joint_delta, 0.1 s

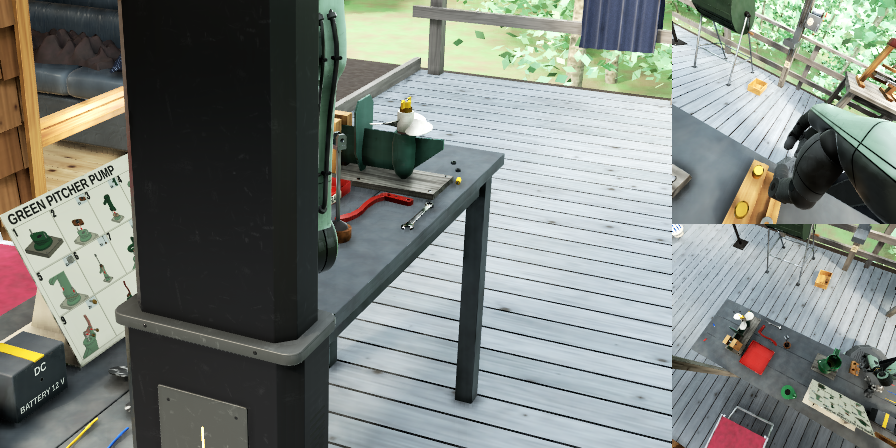R joints -62 -5 89 -29 -108 151, 321 191 855, 25 5 -97, 6 -100 -4, 15, tips 23 32 129, 23 80 131, 8 52 90, -13 48 80. Torso joints 843. Base. Camera -1165 -638 1761, 84 39 -38, 43 -90 1

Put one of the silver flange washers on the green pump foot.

R448515469506486524501t500500500i500500499m501500500r500499500 B500500500
